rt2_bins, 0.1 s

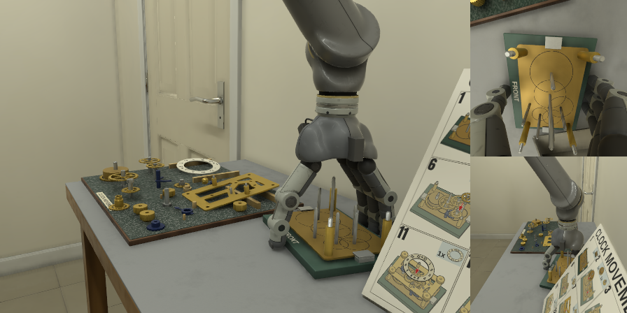R 660 0 24, 0 0 -100, 98 -21 0, 143, tips 0 -85 177, 30 82 178, 0 82 178, -30 82 178. Base. Camera 267 -438 267, 45 86 -22, 89 -46 1

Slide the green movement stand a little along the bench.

0 128 128 128 128 128 128 44 128 136 130 128 123 129 128 123 129 128 123 129 128 128 128
